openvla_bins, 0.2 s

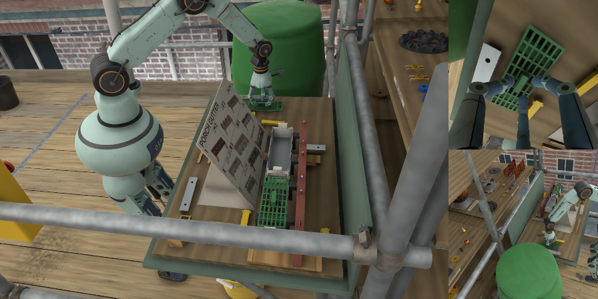R 165 -209 1482, 10 75 65, -19 66 -73, 36, tips 0 -26 147, 22 13 147, -22 13 147. Base. Camera 879, -11 -75 -65

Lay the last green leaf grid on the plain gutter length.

129 132 131 128 128 128 63 128 128 128 128 128 128 128 128 128 128 128 128
